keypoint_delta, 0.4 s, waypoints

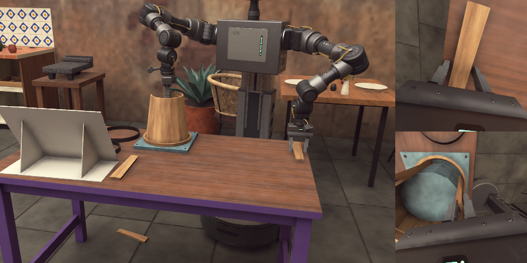R -139 434 1768, 0 99 12, -4 -12 99, 13. L 478 626 1584, 1 100 0, -99 1 17, 54. Base. Camera 1380, 1 33 95, 100 -2 0

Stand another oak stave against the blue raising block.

R500502500500502487499499513 L500500499538500494462500508 B500500500
